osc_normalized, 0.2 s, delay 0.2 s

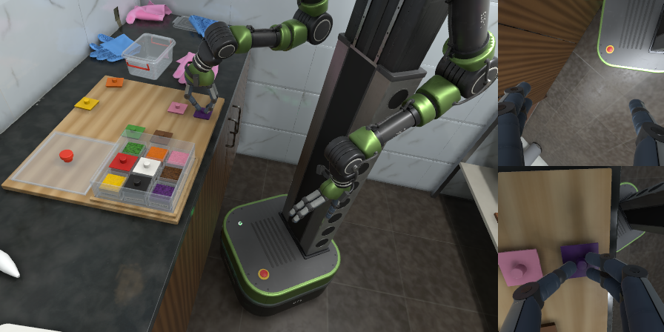R 327 -201 907, -9 6 -99, -85 51 11, 12, tips 0 -15 146, 12 14 146, -12 14 146. L 121 222 787, 38 0 -93, -93 0 -38, 126, tips 0 75 145, 12 -74 147, -12 -74 147. Base. Camera 597 633 1537, -35 -61 -71, -91 39 12

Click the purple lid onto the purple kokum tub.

[0.001, 0.000, -0.002, 0.000, 0.000, 0.000, 1.00, 0.000, -0.002, -0.007, 0.000, 0.000, 0.000, 0.000, 0.004, -0.003, 0.000, 0.000, 0.000, 0.000, 0.000, 0.000, -1.00, 0.000, 0.000, 0.000, 0.000, 0.000, 0.000, 0.000, 0.000, 0.000, 0.000, 0.000, 0.000]
